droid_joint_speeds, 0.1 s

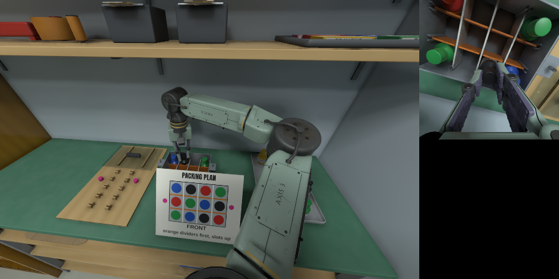R joints 32 107 -83 100 -72 93 -129, 696 171 98, 1 0 -100, -32 95 0, 22. Torso joints 602. Base. Camera 243 9 526, 80 9 -60, 11 -99 0

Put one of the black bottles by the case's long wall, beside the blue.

[0.01, -0.05, -0.06, 0.03, -0.06, -0.06, 0.01, 0.86, 0.000, 0.000, 0.000, 0.00]
